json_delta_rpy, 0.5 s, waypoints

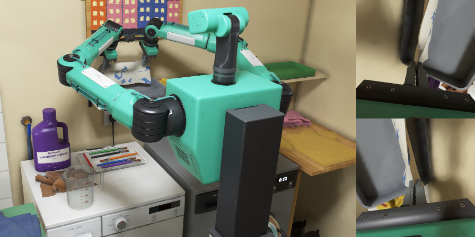R 812 -67 460, 47 2 -88, 88 0 47, 3. L 812 129 460, 48 0 -88, -88 1 -48, 3. Base. Camera -1011 776 991, 80 -46 -38, -48 -88 5

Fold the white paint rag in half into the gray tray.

{"right": {"position": {"x": 11.3, "y": 0.1, "z": -2.3}, "rotation": {"roll": -0.4, "pitch": -3.6, "yaw": 0.0}, "grip": 0.00}, "left": {"position": {"x": 11.5, "y": 0.8, "z": -1.9}, "rotation": {"roll": 0.2, "pitch": -3.8, "yaw": 0.0}, "grip": 0.06}, "base": {"forward": 0.3, "left": 0.0, "turn_left": 0.0}}
